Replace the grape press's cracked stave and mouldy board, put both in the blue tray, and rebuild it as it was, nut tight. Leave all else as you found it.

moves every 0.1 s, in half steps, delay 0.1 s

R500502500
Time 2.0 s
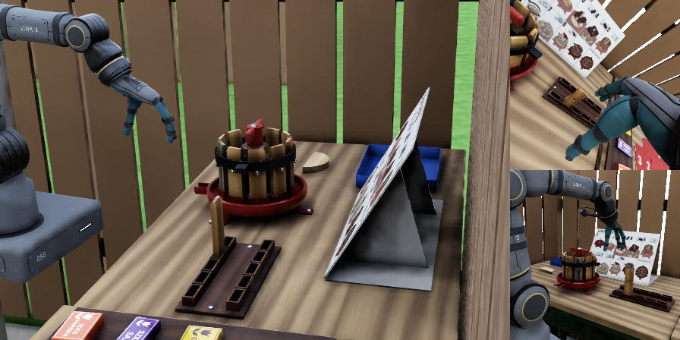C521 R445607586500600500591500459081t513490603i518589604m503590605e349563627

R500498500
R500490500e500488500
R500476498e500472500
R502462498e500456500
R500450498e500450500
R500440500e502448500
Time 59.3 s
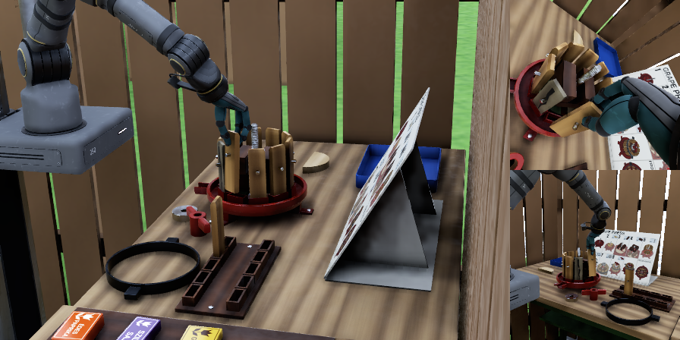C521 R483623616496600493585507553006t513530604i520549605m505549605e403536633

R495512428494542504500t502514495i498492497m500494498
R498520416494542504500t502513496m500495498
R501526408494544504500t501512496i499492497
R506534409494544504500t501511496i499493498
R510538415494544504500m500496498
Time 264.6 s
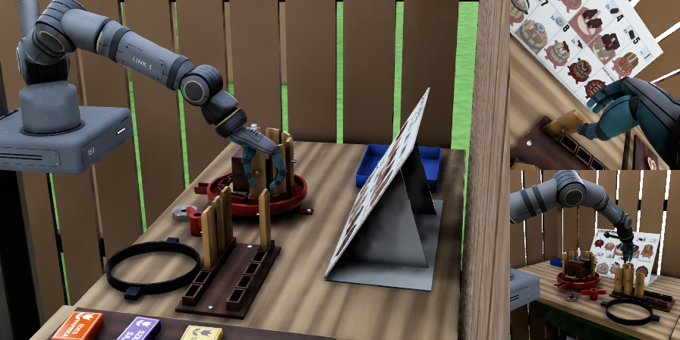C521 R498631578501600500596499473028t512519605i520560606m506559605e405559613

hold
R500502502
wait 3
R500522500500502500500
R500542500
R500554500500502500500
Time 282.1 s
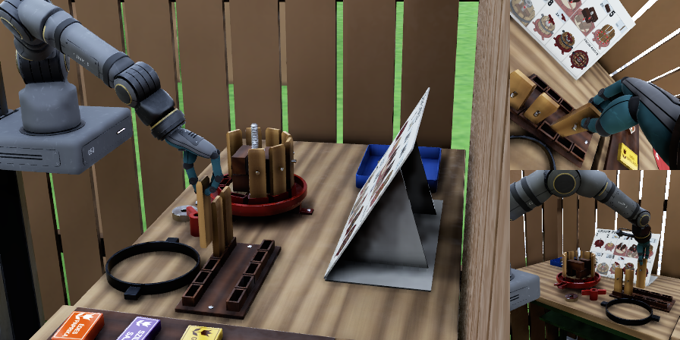C521 R470619558500600500595500469008t513528605i520549606m506549606e386549612

R440410506498498494500
R441446546495498490500
R450482584493498490500
R466514613495498490500
R481532626497498492500
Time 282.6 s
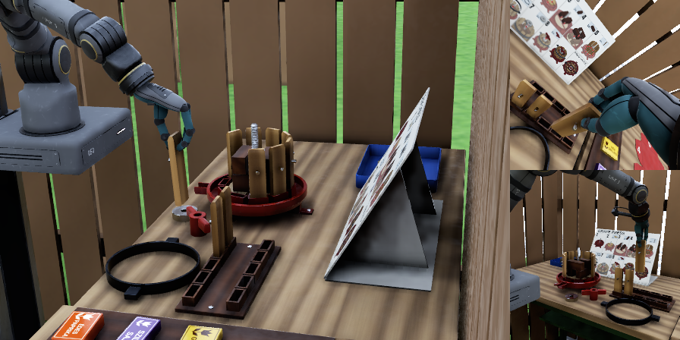C521 R459605566506600496595493470008t513528605i520549606m506549606e372537623

R493542631
R504546634500500496500
R510548634
R515546631502498498500
R521544631
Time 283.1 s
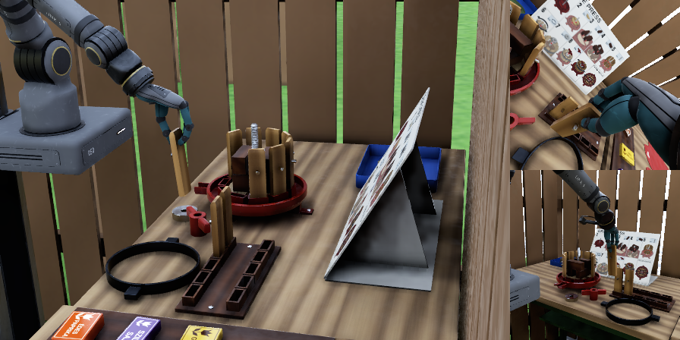C521 R458613595510599495595489470008t513528605i520549606m506549606e370528636

R527542628504498502500
R533542628504498504500
R537540624506498506500
R536532608506498506500
R534522588508498505500
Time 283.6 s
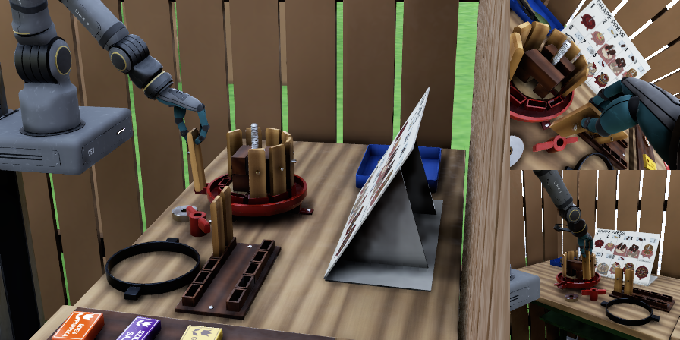C521 R465622623508600498596492472008t513528605i520549606m506549606e383523648

R533518576509498507500
R537514564509498509500
R542506555511496513500
R545500545513498515500
R545500535513498517500
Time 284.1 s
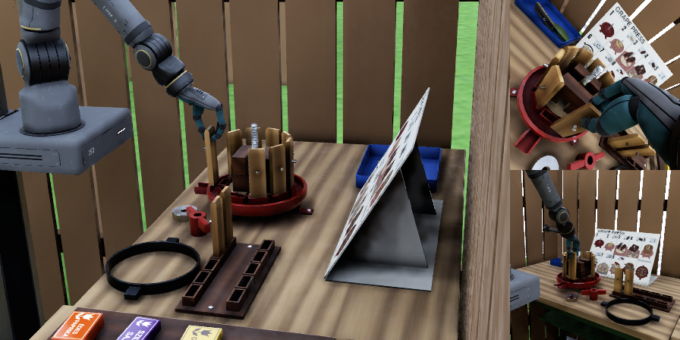C521 R473625639501600505596501473008t513528605i520549606m506549606e393524655

R539504513513498519500
R531506490513498519500
R519506483509500513500
R509504489
hold
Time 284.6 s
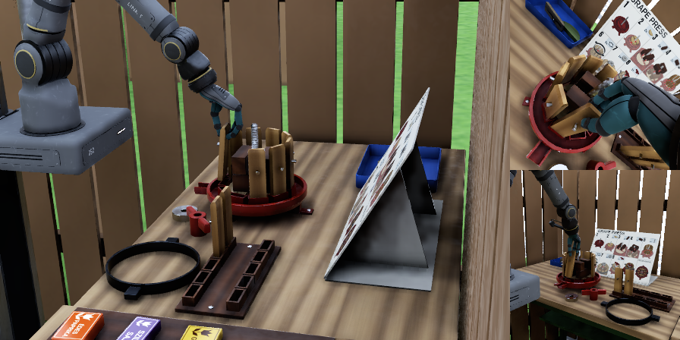C521 R479625640488598514595515474008t513528605i520549606m506549606e400526653

hold
hold
R502506498502500500500
R504508498504500500500
R504510498t500508498
R504510498
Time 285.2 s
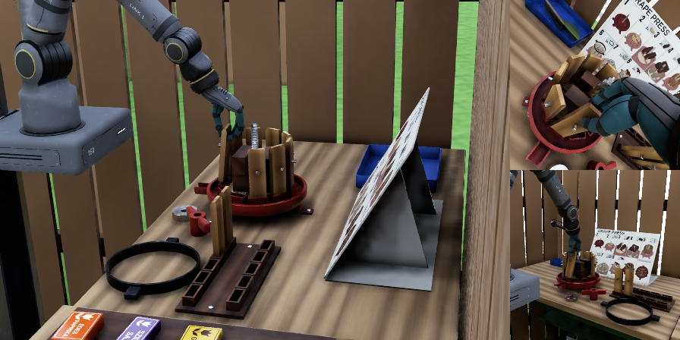C521 R480626640488598516595516474008t513528605i520549606m506549606e401527652

R506508494
R507508487
R501506492496500496500
R494508502491500493500
R485512517485500487500
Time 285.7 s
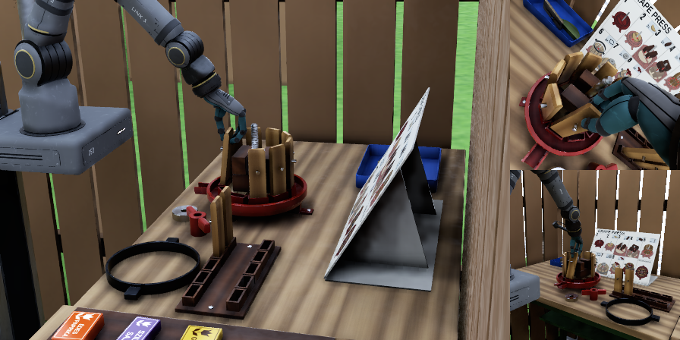C521 R480627639489598515596515474008t512528605i520548606m506549606e402527652

R482516523483500485500
R485512519485500489500
hold
hold
hold
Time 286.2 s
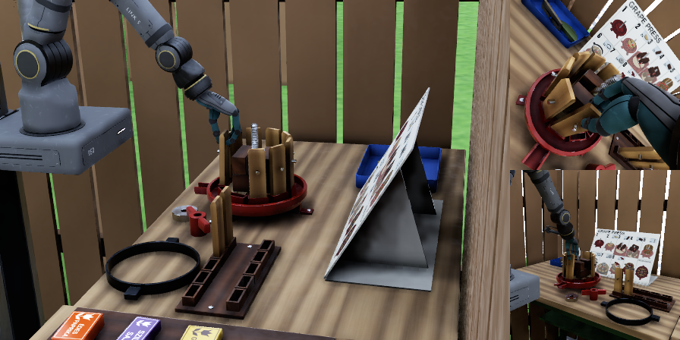C521 R478629642497600505596505473008t512528605i520548606m506549606e400526657

hold
R496510504498500496500
R493516511494500494500
R493520511494500494500
R494516506
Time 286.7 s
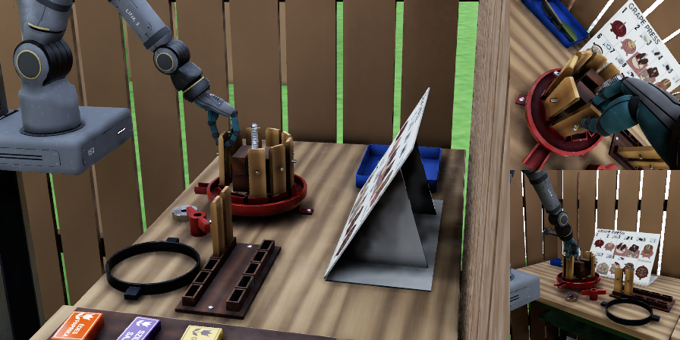C521 R477631643499600502596502473008t512528605i520548606m506549606e401526658

R498512500
hold
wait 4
R500502498
hold
hold
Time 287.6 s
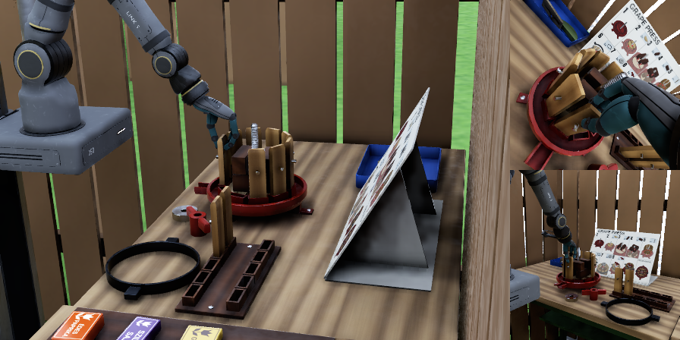C521 R477632643499600502596501473008t512528605i520548606m506549605e402526658

hold
Rt501506498i499497499m500497499
Rt500502500i500499500m500499500
Rt500499500i500501500m500501500
Rt500499500i500501500m500501500
Rt500498500i500502500m500502500
Rt500498500i500503500m500503500
Rt500495500i500507500m500506500
Rt500493500i500509500m500509500
hold
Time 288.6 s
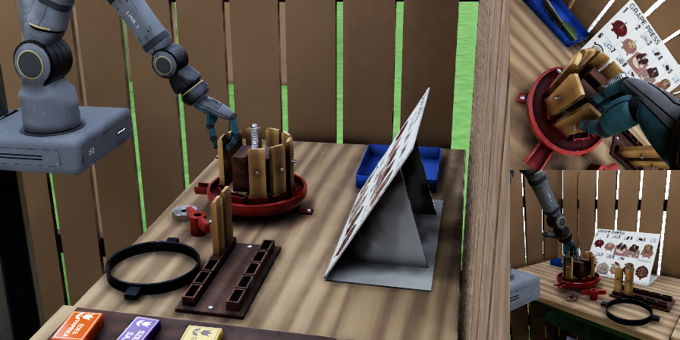C521 R477632643499600502596501473019t512523605i520554606m506554606e402526658

hold
hold
Rt501500499
Rm500500499
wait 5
R500498498
R500478498
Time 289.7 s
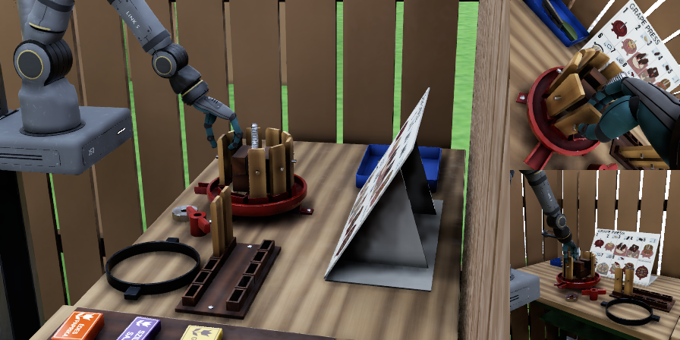C521 R477632643499600502596501473028t513519604i520560606m506560605e402526658

R500454498
R502428494
R503412482
R505418452
R506436421500500502500
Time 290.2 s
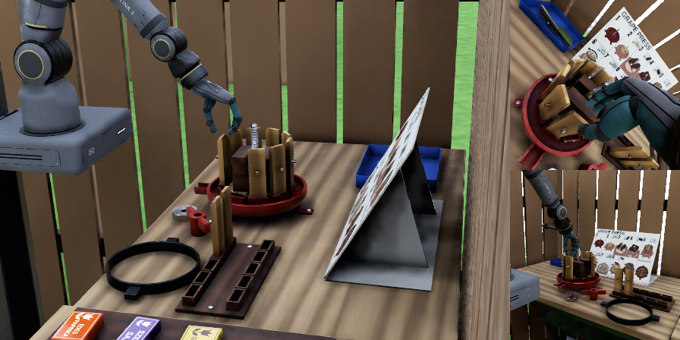C521 R477619641500600502596501473028t513519604i520560606m506560605e392523661

R506468393498500504500
R505496379
R503518373
R499532372
R497540374
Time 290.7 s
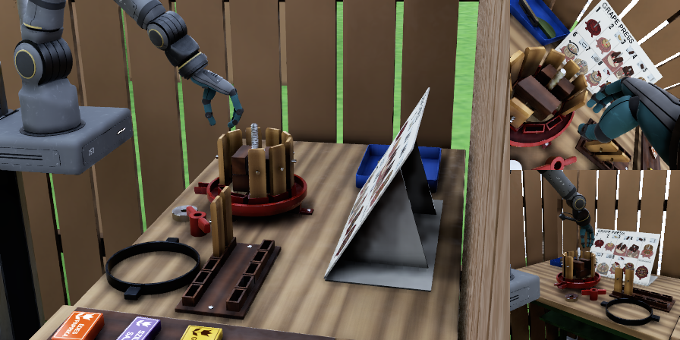C521 R478614617498600501596503473028t513519604i520560606m506560605e397525651

R495544374498500498500
R493546376
R493548378
R491550380498500498500
R494548386498500496500
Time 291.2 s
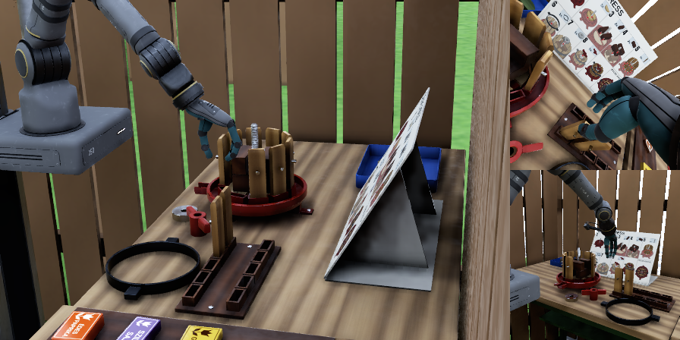C521 R477624589498600501596502473028t513519604i520560606m506560605e402535633

R493540402
R495532426
R497520456
hold
hold
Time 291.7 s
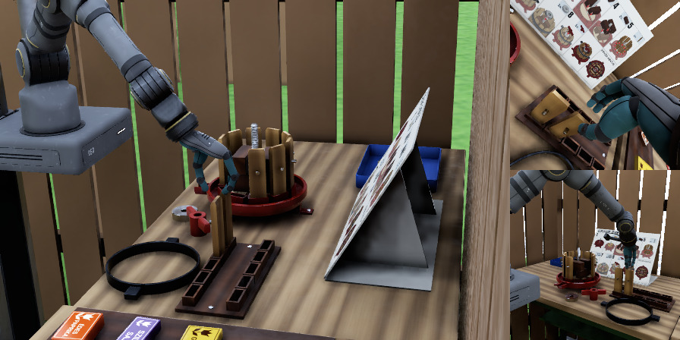C521 R476631572500600500596500473028t513519604i520560606m506560605e403544624

hold
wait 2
R500520500
R500540500
R500554500
R500550500
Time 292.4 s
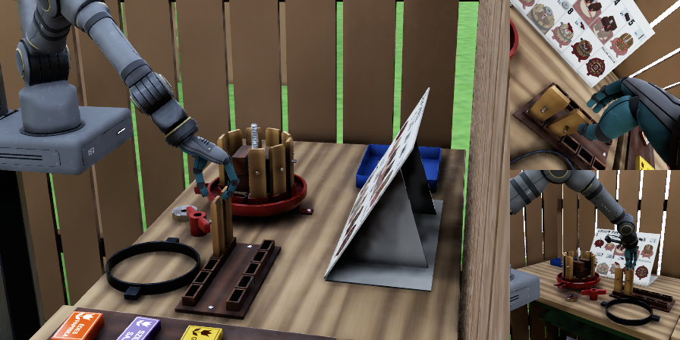C521 R476635572500600500596500473028t513519604i520560606m506560605e404546622

R500536500
hold
hold
hold
Rt500501500i500495499m500498500
Rt500504500i500493499m500496500
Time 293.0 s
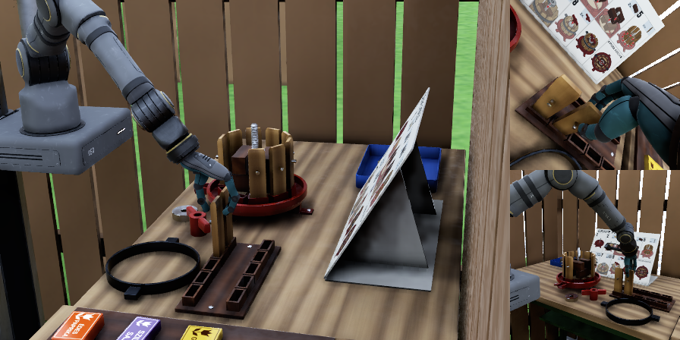C521 R476640572500600500596500473028t513519604i520560606m506560605e404548620

hold
Ri500495500m500496500
Rt500503500i500496500m500496500
Ri500496500m500496500
Rt500503500i500495500m500496500
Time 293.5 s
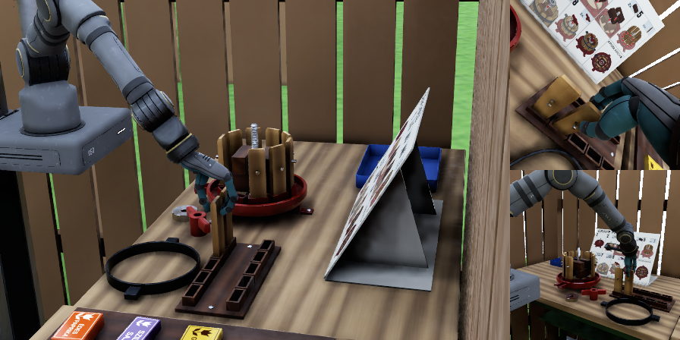C521 R476640572500600500596500473016t513523604i520551605m506554605e404548620

Rt500503500i500496500m500496500
Rt500503500i500495500m500496500
Rt500499500i499500500m500495500
Rm500495500
Rm500495500
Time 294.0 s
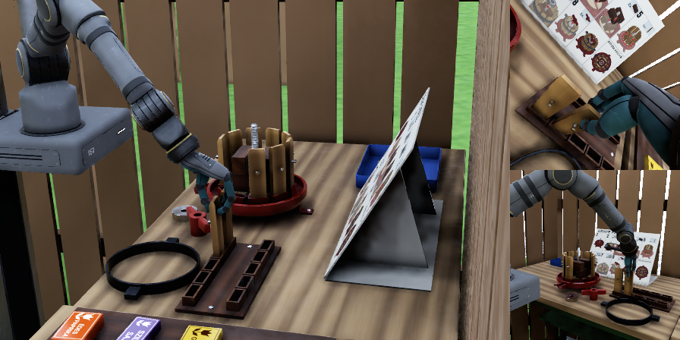C521 R476640572500600500596500473011t513524604i520547606m506548605e404548620

Rt500504499i500497499m500500499
Rt501509498i500495499m499499499
Rt501510498
Rm499498499
Rt500507498m500497498
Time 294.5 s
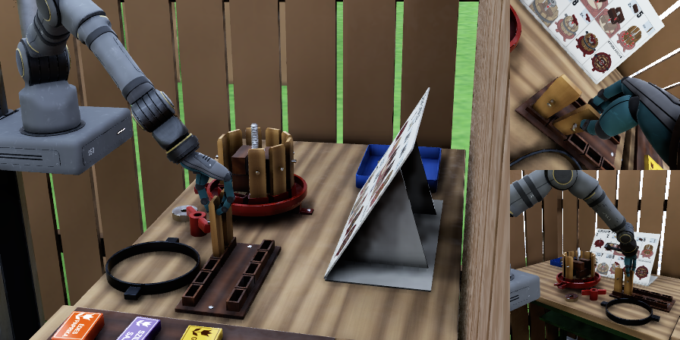C521 R476640572500600500596500473008t513526604i520546606m505547605e404548620

Ri499495498
hold
hold
hold
hold
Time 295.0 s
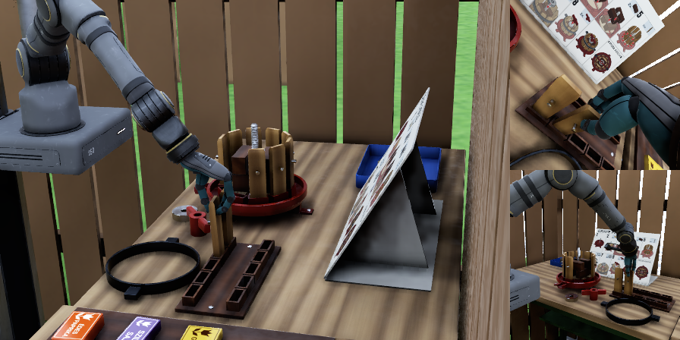C521 R476640572500600500596500473008t513525604i520546605m505547605e404548620

R500498500
R500478500
R498454500
R486424499
R470408502500496502500
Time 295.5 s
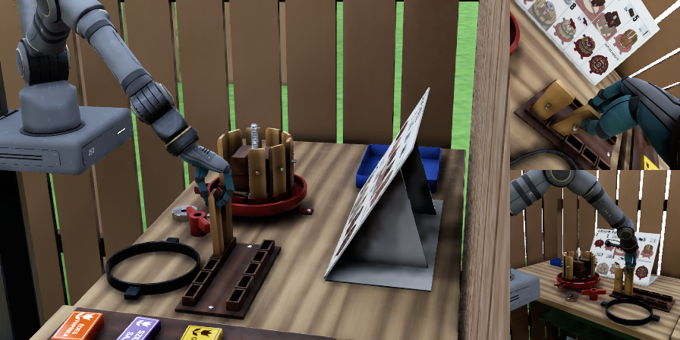C521 R475633572500600500596500473008t512525604i520546605m505547605e403544623

R452406524500488502500
R442416552502478500500
R444440586502470494500
R458464611503466490500
R477488626505464486500
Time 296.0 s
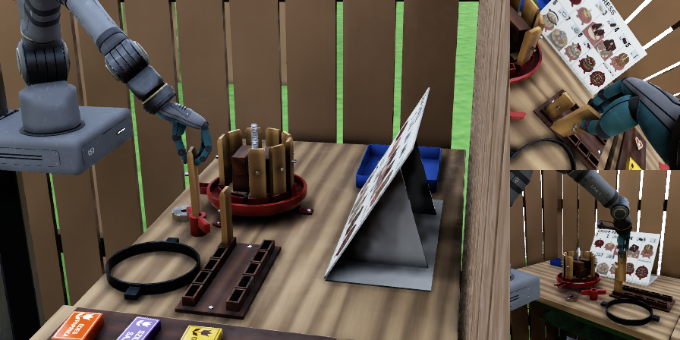C521 R464617584502600500599498489008t512525604i520546605m505547605e391531633

R491504633507462483500
R505520632509462481500
R517530629511462481500t502507498m500498499
R527538622513462481500
R534542612513462481500
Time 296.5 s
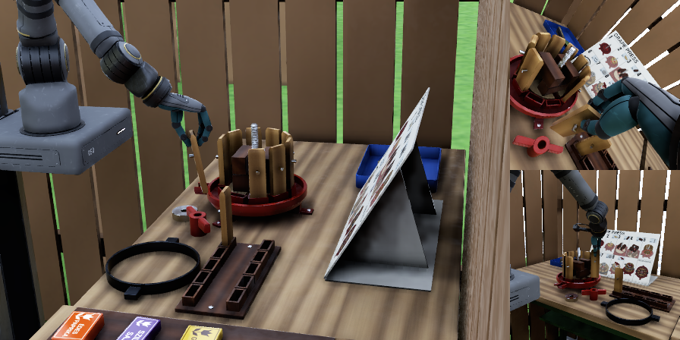C521 R466620613515599509597484517008t513526604i520546605m506547605e386528637

R532540588513468483500
R527532562511474487500
R517520535508484493500
hold
hold
